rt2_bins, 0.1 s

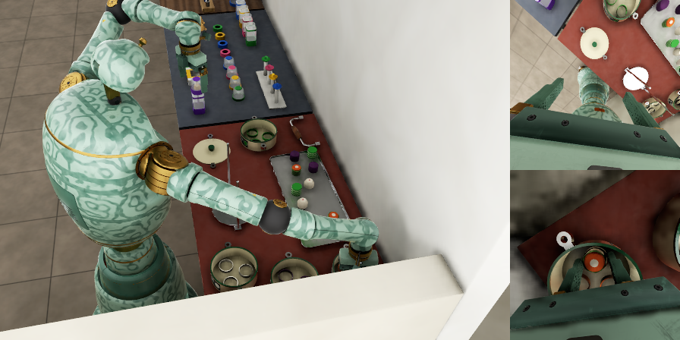R 415 -685 814, -13 -14 -98, -70 72 -1, 46. L 403 86 1166, 0 0 -100, 0 -100 0, 110. Base. Camera -378 -1070 2134, 48 51 -71, 74 -67 2

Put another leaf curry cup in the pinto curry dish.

0 129 130 138 128 128 128 129 128 128 128 128 128 128 0 128 128 128
